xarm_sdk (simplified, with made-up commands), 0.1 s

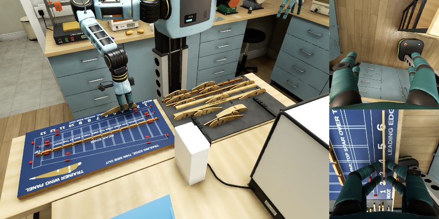R 248 -488 910, 0 0 -100, -98 19 0, 12, tips 19 -14 131, 19 14 131, -19 14 131, -19 -14 131. L 303 505 1111, 0 0 -100, 0 -100 0, 112, tips 19 66 131, 19 -66 131, -19 -66 131, -19 66 131. Base. Camera 931 -715 1482, -64 40 -66, 55 83 -3
right.set_servo_cartesian([248.0, -488.3, 909.7, 180.0, 0.1, -101.2])
right.set_gripper_position(93)
right.move_thumb(18.6, -14.4, 130.9)
right.move_index(18.6, 14.0, 131.2)
right.move_middle(-18.6, 13.9, 131.0)
right.move_ring(-18.6, -14.2, 131.2)
left.set_servo_cartesian([302.6, 505.4, 1111.0, 179.9, 0.1, 0.0])
left.set_gripper_position(850)
left.move_thumb(18.6, 66.1, 131.0)
left.move_index(18.6, -66.2, 131.0)
left.move_middle(-18.6, -66.2, 131.0)
left.move_ring(-18.6, 66.2, 131.0)
base.move(0.0, 0.0, 0.0)

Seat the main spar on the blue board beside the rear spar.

right.set_servo_cartesian([247.2, -488.8, 916.4, 180.0, 0.1, -101.2])
right.set_gripper_position(99)
right.move_thumb(18.6, -14.6, 131.0)
right.move_index(18.6, 14.2, 131.2)
right.move_middle(-18.6, 14.2, 131.0)
right.move_ring(-18.6, -14.7, 131.4)
left.set_servo_cartesian([302.5, 505.4, 1111.0, 180.0, 0.1, 0.0])
base.move(-0.2, -0.2, 0.0)
